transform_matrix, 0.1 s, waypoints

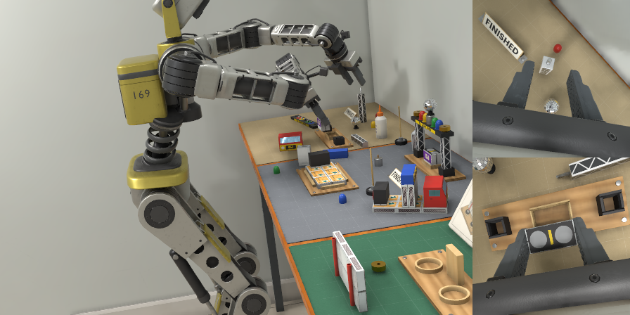R 456 149 70, 45 -1 -89, -1 -100 0, 52. L 605 280 149, 47 33 -82, 57 -82 0, 41. Base. Camera 73 -1685 542, 5 96 -29, 99 -9 -14
right matrix: 0.894 -0.010 0.448 0.456 -0.008 -1.000 -0.006 0.149 0.448 0.002 -0.894 0.070; gripper: 0.052
left matrix: 0.675 0.567 0.471 0.605 0.463 -0.824 0.327 0.280 0.574 -0.002 -0.819 0.149; gripper: 0.041
base: 0.000 0.000 0.000

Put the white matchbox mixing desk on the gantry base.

right matrix: 0.894 -0.007 0.448 0.476 -0.006 -1.000 -0.004 0.149 0.448 0.001 -0.894 0.064; gripper: 0.050
left matrix: 0.701 0.560 0.441 0.613 0.477 -0.828 0.294 0.288 0.530 0.004 -0.848 0.124
